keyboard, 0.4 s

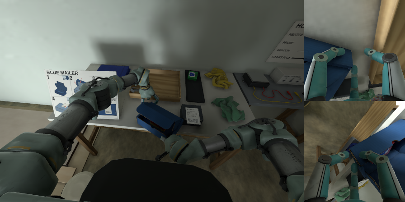R 96 640 283, -4 84 54, -6 -55 84, 31, tips 0 -24 147, 20 12 147, -21 12 147. L -13 635 555, 17 98 7, -31 -2 95, 56, tips 0 36 147, 31 -18 147, -31 -18 147. Base. Head 6 48. Camera 691, 0 75 67, 100 0 0

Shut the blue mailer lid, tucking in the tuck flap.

R> a1 s1 index 1 1 0 L> a4 s9 q1 x1
